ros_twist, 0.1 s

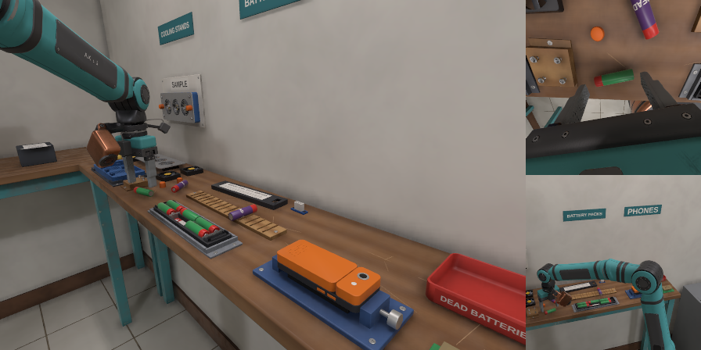R 440 576 42, 0 0 -100, 45 -89 0, 80. Camera 343 -256 271, 48 83 -28, 86 -51 -4

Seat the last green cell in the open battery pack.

twist: {linear: {x: -0.008, y: -0.002, z: -0.015}, angular: {x: 0.00, y: 0.00, z: 0.00}}
gripper: {position: 0.080}
